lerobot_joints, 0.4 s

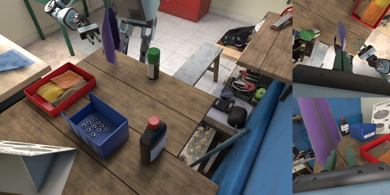R joints 76 35 -72 117 -1 -26 59, 519 35 160, 60 79 -9, 80 -60 -1, 28. L joints 145 26 -90 77 112 -107 52, 531 151 374, 0 0 -100, -5 -100 0, 2. Torso joints 403. Base. Camera 1281 628 750, -61 -24 -75, -36 93 -1
{"right_j1.pos": 76.2, "right_j2.pos": 34.9, "right_j3.pos": -71.8, "right_j4.pos": 117.4, "right_j5.pos": -1.3, "right_j6.pos": -25.6, "right_j7.pos": 59.0, "right_grip.pos": 26, "left_j1.pos": 144.8, "left_j2.pos": 26.1, "left_j3.pos": -89.6, "left_j4.pos": 77.1, "left_j5.pos": 112.3, "left_j6.pos": -107.1, "left_j7.pos": 51.5, "left_grip.pos": 2, "t1.pos": 402.5, "forward.pos": 0.0, "left.pos": 0.0, "turn_left.pos": 0.0}

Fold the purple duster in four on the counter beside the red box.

{"right_j1.pos": 76.2, "right_j2.pos": 31.8, "right_j3.pos": -72.1, "right_j4.pos": 114.0, "right_j5.pos": -4.6, "right_j6.pos": -25.0, "right_j7.pos": 61.1, "right_grip.pos": 26, "left_j1.pos": 144.8, "left_j2.pos": 26.1, "left_j3.pos": -89.6, "left_j4.pos": 77.1, "left_j5.pos": 112.3, "left_j6.pos": -107.1, "left_j7.pos": 51.5, "left_grip.pos": 1, "t1.pos": 402.4, "forward.pos": 0.0, "left.pos": 0.0, "turn_left.pos": 0.0}
